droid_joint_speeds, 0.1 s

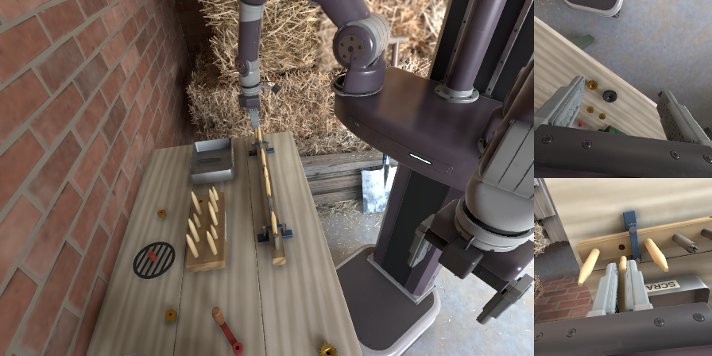R joints 71 38 31 95 2 16 -45, 181 -532 121, 1 1 -100, 46 89 1, 12. L joints 12 6 22 127 0 24 -12, 321 245 275, 0 0 -100, 0 100 0, 94. Torso joints 806. Base. Camera 624 290 684, -37 -65 -67, -83 56 -9

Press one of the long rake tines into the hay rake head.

[0.06, -0.04, 0.06, 0.08, 0.02, -0.10, -0.08, 1.00, 0.00, -0.01, 0.00, 0.00, 0.00, 0.00, 0.01, 0.00, 0.000, 0.000, 0.000, 0.00]
